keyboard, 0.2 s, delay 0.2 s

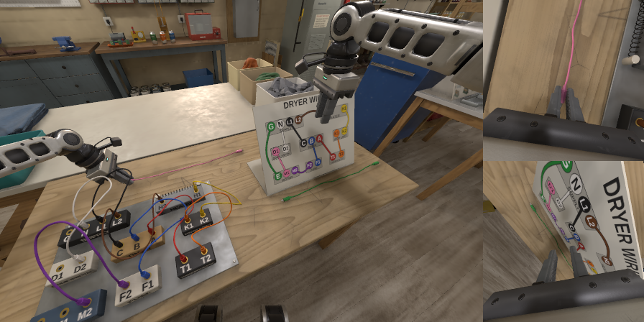R 236 240 425, 6 100 -2, -12 3 99, 26. L -412 465 368, 32 94 13, 41 -1 -91, 11. Base. Head 0 45. Camera 1294, 0 71 71, 100 0 0

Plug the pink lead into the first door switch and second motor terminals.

L> a3 f2 s1 x11
